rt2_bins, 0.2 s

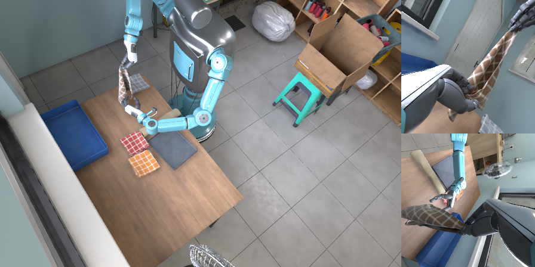R 518 -26 369, 56 -24 -79, 14 97 -19, 0, tips 15 42 125, 16 55 126, 4 48 124. L 520 27 153, -46 -87 -20, -84 49 -22, 26, tips 15 -26 124, 21 -68 126, 4 -67 125. Base. Camera 932 908 1505, -39 -31 -87, -78 61 13

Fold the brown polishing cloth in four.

0 128 128 128 128 128 128 255 128 128 128 128 128 128 128 128 128 125 124 127 128 128 128 186 128 128 128 128 128 128 128 128 128 128 128 128
